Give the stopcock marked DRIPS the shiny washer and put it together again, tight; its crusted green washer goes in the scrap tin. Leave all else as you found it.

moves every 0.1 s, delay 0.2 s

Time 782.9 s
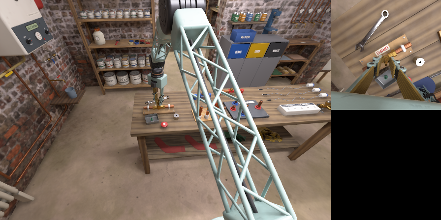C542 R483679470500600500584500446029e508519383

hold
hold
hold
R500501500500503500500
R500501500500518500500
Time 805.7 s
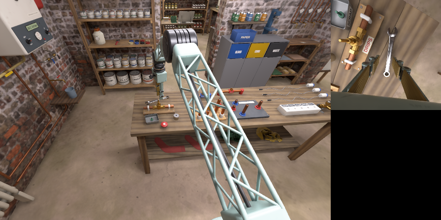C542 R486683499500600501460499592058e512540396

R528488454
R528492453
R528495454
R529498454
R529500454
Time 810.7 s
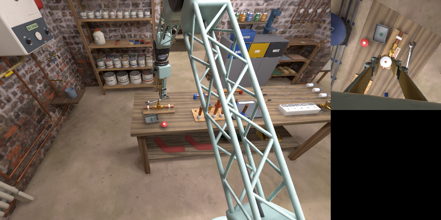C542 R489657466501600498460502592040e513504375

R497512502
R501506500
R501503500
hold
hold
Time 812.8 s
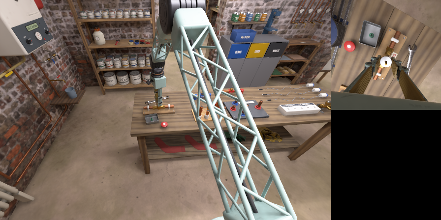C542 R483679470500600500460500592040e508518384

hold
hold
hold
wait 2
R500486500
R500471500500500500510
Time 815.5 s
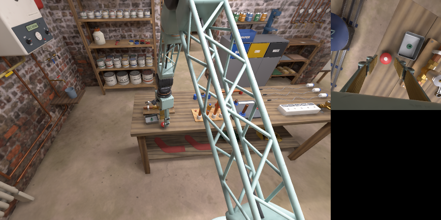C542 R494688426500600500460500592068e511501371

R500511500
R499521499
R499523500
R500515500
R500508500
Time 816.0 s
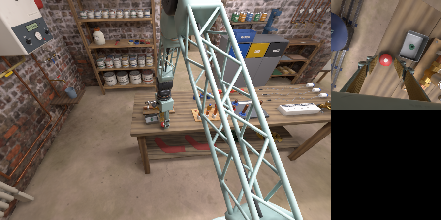C542 R494694426500600499460501592068e510504374

hold
hold
R500499500500500500460
R500500500500500500460
R500500500500500500460
hold
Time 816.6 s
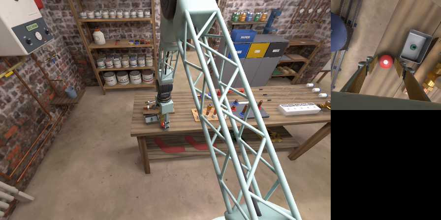C542 R494697426500600500460500592068e509507376

R500500500500500500460
R500500500500500500490
R500500500500500500490
R500500500500500500490
hold
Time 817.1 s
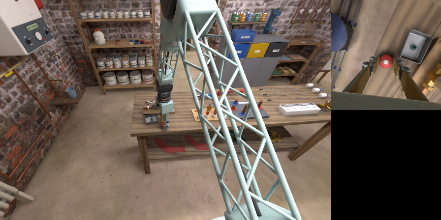C542 R494697426500600500460500592049e509507376

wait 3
R500486500
R500471502
R499457505
R497453510
R496453516
R494457523
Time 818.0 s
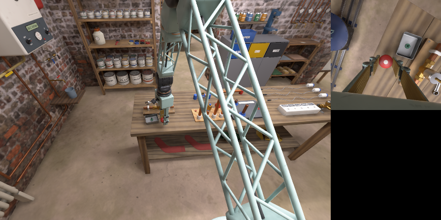C542 R494683428500600501460499592049e511499370

R492464531
R490470537
R489478543
R488484547
R487491551
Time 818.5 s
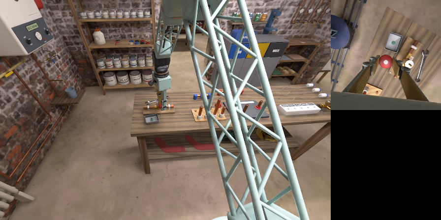C542 R490662443500600499460501592049e513492365

R486498550
R489507541
R492515528
R496516515
R499513505
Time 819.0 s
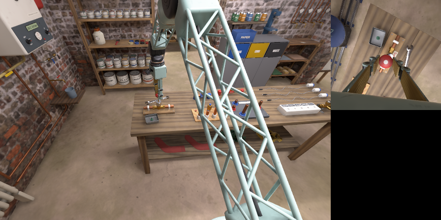C542 R483660467501600497460503592049e510506376

R500507500
hold
hold
hold
R500505500
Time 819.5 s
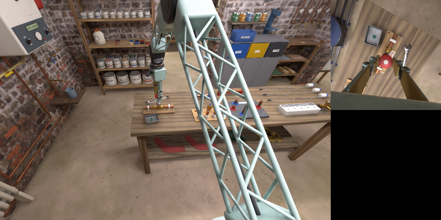C542 R483664470500600500460500592049e509510378

R499509500
R499512500
R500512500
R500511500
R500510500
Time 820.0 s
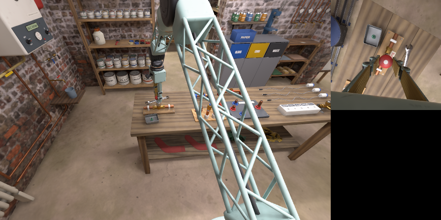C542 R482668470500600499460500592049e509512380

R500510500
R500513500
R500514500
R500515500
hold
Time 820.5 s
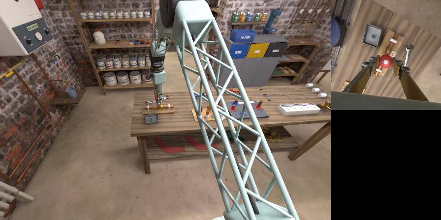C542 R482670470500600500460500592049e509514381

hold
R500509500
R500504500
R500501500
R500499500
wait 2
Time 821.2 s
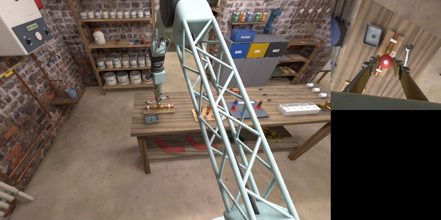C542 R482670470500600500460500592049e509513380

hold
R500500500500500500518
hold
hold
hold
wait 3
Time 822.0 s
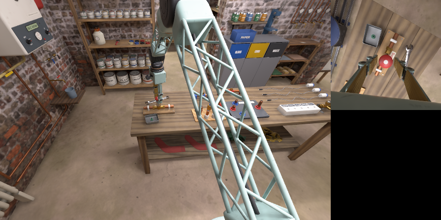C542 R482670470500600500460500592068e509513380

hold
R500487500500500500540
R500472500500500500540
R500458500500500500540
R500453500500500500540
R500452500500500500540
R500455500
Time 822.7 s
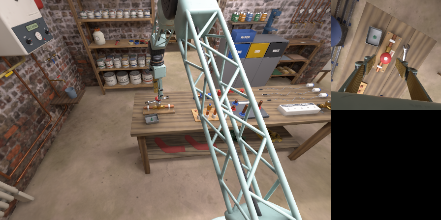C542 R482653470500600501460499592095e511504374

R500468500
R500480500
R500490501
hold
hold
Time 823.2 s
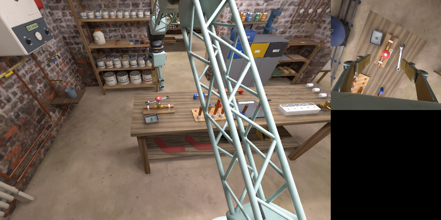C542 R482637470500600501460499592120e512497369

hold
hold
hold
hold
hold
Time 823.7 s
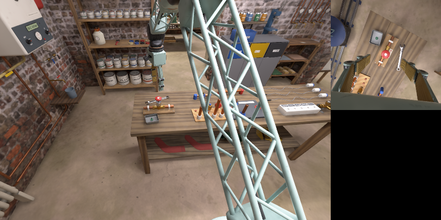C542 R482637470500600500460500592120e512498369

hold
hold
hold
hold
hold
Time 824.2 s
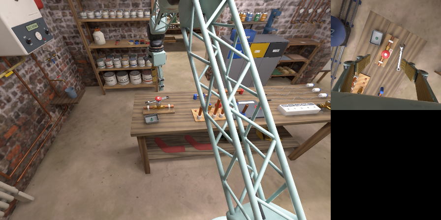C542 R482637470500600500460500592120e512498369

done
